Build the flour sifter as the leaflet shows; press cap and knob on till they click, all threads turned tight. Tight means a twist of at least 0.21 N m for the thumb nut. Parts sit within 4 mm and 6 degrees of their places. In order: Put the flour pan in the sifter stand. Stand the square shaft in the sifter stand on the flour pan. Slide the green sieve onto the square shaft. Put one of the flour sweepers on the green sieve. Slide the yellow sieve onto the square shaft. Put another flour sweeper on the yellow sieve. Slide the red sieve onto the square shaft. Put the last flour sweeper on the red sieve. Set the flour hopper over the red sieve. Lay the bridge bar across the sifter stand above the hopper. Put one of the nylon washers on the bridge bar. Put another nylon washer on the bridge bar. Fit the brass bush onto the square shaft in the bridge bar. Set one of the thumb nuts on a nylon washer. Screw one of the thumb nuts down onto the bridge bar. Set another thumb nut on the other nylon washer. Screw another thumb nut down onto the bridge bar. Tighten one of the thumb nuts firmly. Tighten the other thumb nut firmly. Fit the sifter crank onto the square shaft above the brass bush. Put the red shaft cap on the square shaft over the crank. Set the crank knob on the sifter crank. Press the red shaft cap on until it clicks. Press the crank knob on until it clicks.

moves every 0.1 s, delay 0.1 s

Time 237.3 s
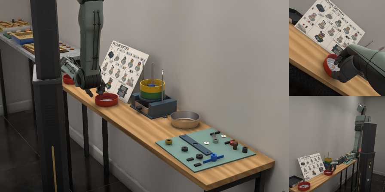C521 R431723867519597512582477553025t519534649i527578650m505578650r484579645e436668763

hold
hold
R500508500
R499516500
R499519500
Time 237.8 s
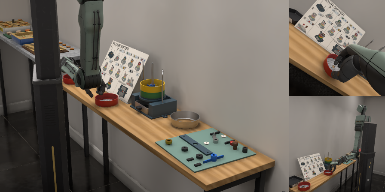C521 R431726867519597512582477553025t519534649i527578650m505578650r484579645e436668764

R499518499
R500515499
R500511499
R500506500
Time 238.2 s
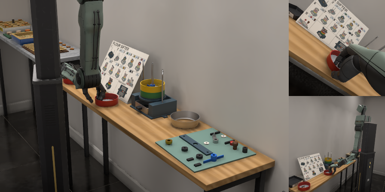C521 R431733866519597512582477553025t519534649i527578650m505578650r484579645e436667764

hold
hold
hold
Rt500504500i500498500m500496500r500497500
Rt500505500i500496500m500495500r500496500
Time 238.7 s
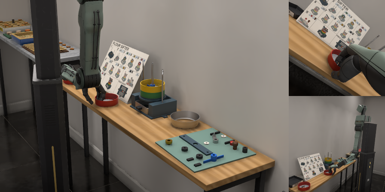C521 R431734867519597512582477553024t520535649i527578650m505578650r484578645e436667765

Rt500505500m500494500r500496500
Rt500505500i500496500m500494500r500496500
Rt500504500i500496500m500494500r500496500
Rt500504500i500496500m500494500r500496500
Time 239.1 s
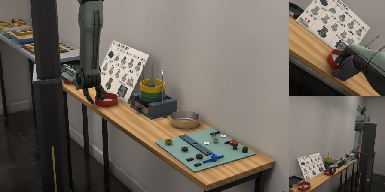C521 R431734866519597512582477553011t520541649i527572650m505570650r484573645e436667765

Rt500504500i500496500m500494500r500496500
Rt500504500i500495500m500494500r500496500
Rt500505500i500495500r500495500
Rt500505500i500495500r500495500
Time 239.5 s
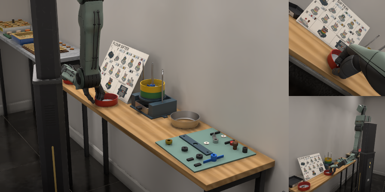C521 R431734866519597512582477553000t520546649i527568650m505563650r484568645e436667765

Rt500501500i500499500r500495500
Rt501513495i500493497m500496498r500498499
Rt502526489i499486494m501492496r500496498
Rt504534483i499481491m501490494r501495498
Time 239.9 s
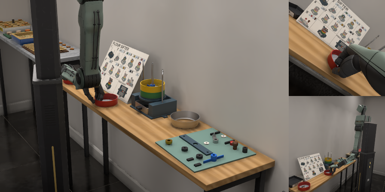C521 R431734866519597512582477553000t520548648i527566650m505561650r484565645e436667765

Rm501491495r501496498
R500496500i499480491m500490495
R500491500
R500487500t502532485
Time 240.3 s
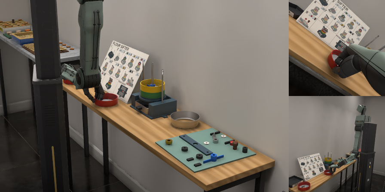C521 R431732866519597512582478553000t521549648i528566650m504560649r484565645e436668764

R500487500
R500490500
hold
hold
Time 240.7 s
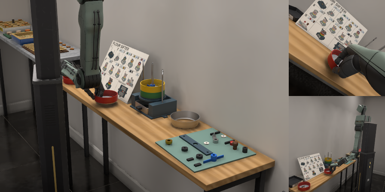C521 R431728866519597512582478553000t521549648i528566650m504560649r484565645e436668764

hold
hold
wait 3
R501487499
R502473498
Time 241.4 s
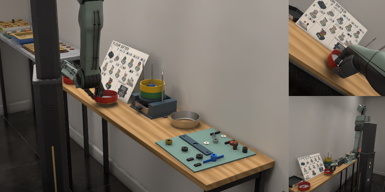C521 R431726866519597512582478553000t521549648i528566650m504560649r484565645e436668763

R505460497500501499500
R508453495500502499500
R512447491500504499500
R517444487499505499500
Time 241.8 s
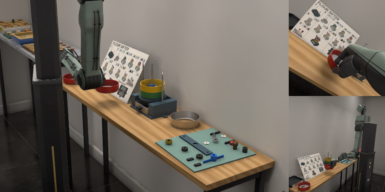C521 R434706864519597512583477550000t521549648i528566650m504560649r484565645e438668761

R523444485499505499500
R529446483500505499500
R535450482500505499500t501532485m502490495
R540454483500506499500
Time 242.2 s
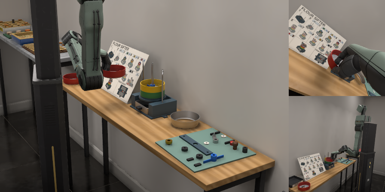C521 R446683857520597511587477544000t521549648i528566650m504560649r484565645e439668760

R545459484499506499500
R549463485499506498500
R553468488500505498500
R555472490500505498500
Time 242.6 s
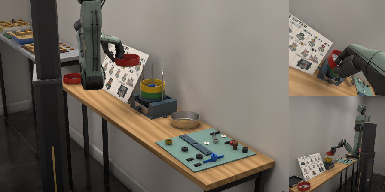C521 R467667850521597509590477538000t521549648i528566650m504560650r484565645e441668761

R555477492500504499500
R553483494500503499500
R546493496500502498500
R536501497
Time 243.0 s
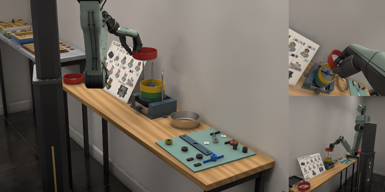C521 R489659847521597507591477534000t521549648i528566650m504560650r484565645e444668764

R521509498
R508513499
R502510500
hold
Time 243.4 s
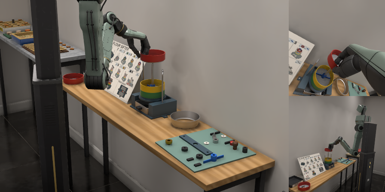C521 R495664846522597507591476533000t521549648i528566650m504560650r484565645e445668761

hold
hold
Rt500532485i498480491
hold
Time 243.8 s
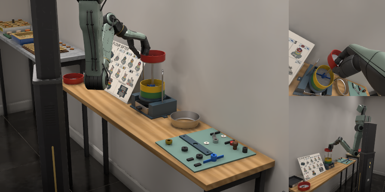C521 R495664846523597507591476533000t521549648i529566650m504560650r484565645e445668761

hold
R500503500
R500508500
R500510500
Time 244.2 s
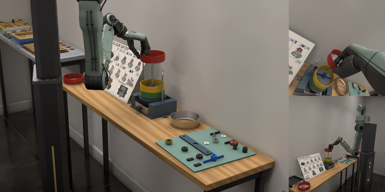C521 R495666846523597507591476533000t521548648i529565650m504560650r484565645e445668759

R500510500
R500510500
R500510500
hold
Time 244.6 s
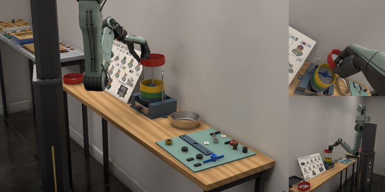C521 R495670846523597507591476533000t521548648i529565650m504560650r484565645e444669757

R499501499
hold
hold
hold
hold
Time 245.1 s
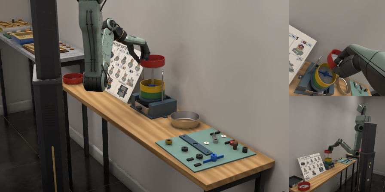C521 R495671846523597507591476533000t521548648i529565650m504560650r484565645e444669756

hold
R500510500t499532485i497480491m502489494
R500521499500500501500
R500527499
R500529499m501490495
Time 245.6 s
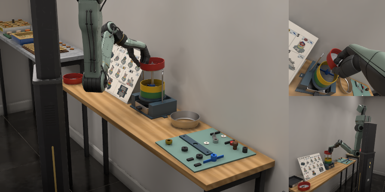C521 R495678846522597507591477533000t521547649i532564649m505560650r485566645e443669752

R500530499500500500500
R500529499
R500526499
R500520499
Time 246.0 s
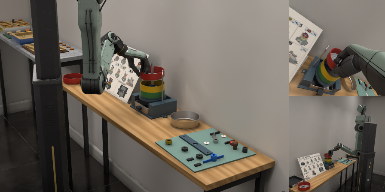C521 R495691846522597507592477533000t521547649i532563649m506560650r485566645e442669747

R500511499
Ri494481491m500491495r500494497
hold
hold
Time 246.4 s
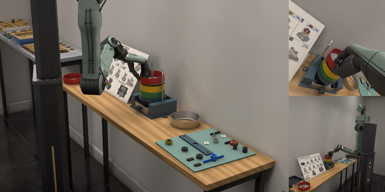C521 R495694845522597507591477533000t520548648i527564649m505560650r484565644e442669745

R500499500i499482492m502490494r500496498
hold
hold
Ri502483493m499492496r501497499
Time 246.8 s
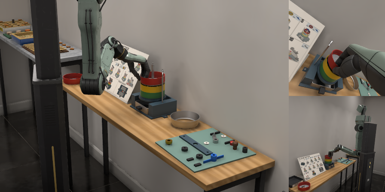C521 R495694845521597507591477533000t519548648i524565649m507560650r484564644e442669745

hold
hold
R500499502500500501500i501481492m501490494
R500499503500500502500
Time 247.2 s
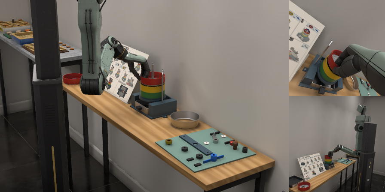C521 R495694846521598507592478533000t520549648i526565650m505560650r484564644e442669746

hold
R500500501
Ri499480491m499491495
hold
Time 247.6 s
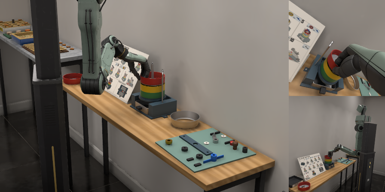C521 R495694846520598507592479533000t521548648i529565650m506560650r484565645e442669747

hold
Rt496533484i493479489m501490494
hold
hold
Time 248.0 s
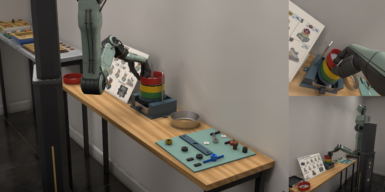C521 R495694846520598507592479533000t523547649i532564650m504560649r484565645e442669747

Rm502489494
hold
R500499499
R500499498
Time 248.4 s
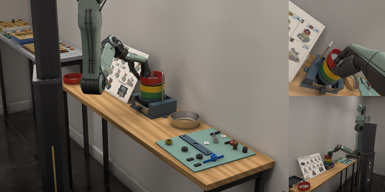C521 R495694846520598507592479533000t523547649i532564649m504560649r484565645e442669747

R500499497500500500500
R501499497
R501500498t495533484m503488493
R501502498499500500500
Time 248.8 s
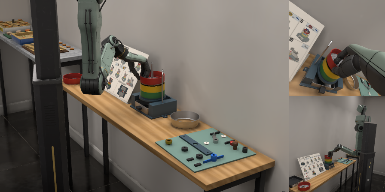C521 R495694845519598507592479533000t523547649i532564649m506560649r484565645e442669746

R501503499t494533484m501491495
R500504500500500500500m496498499
R500505501
R500505501m499493497
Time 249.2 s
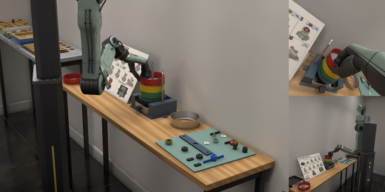C521 R495696845519598507592480534000t522547649i531563649m506561650r484567645e442669745

R500503500m501490495r501494497
hold
hold
Ri495479490m500492496r500495498
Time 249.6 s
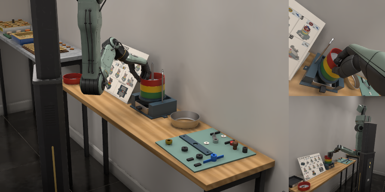C521 R495696845519598507592480533000t522547649i531563649m507560650r485566645e442669745

R500500500
Ri497480491
Rt499533484i501485493m499491495
Rt501532485i504487495
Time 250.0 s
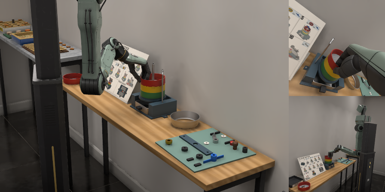C521 R495696845519598507592480534000t517548648i522564649m506561650r484565645e442669745

Rm500490494
Ri502484493m501488493
Ri500481491
R499500501
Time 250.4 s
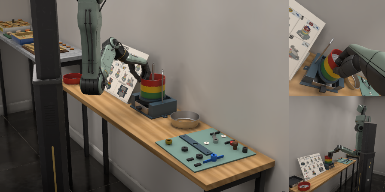C521 R495696845519598507592480533000t518548648i526565650m503560650r484565645e442669745

R498500502m503487492
R498500503
hold
Rm504486492
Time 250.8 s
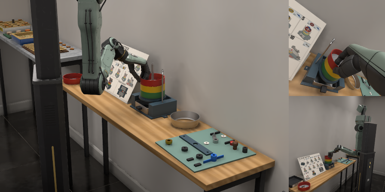C521 R494696846519598507592480533000t519548648i527565649m503560649r484565644e442669746

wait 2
Rt499522491i499487495m503490494r500498499
Rt500505498i500497499m501498499r500499500
Rt500499500i500501500m500501500r500501500
hold
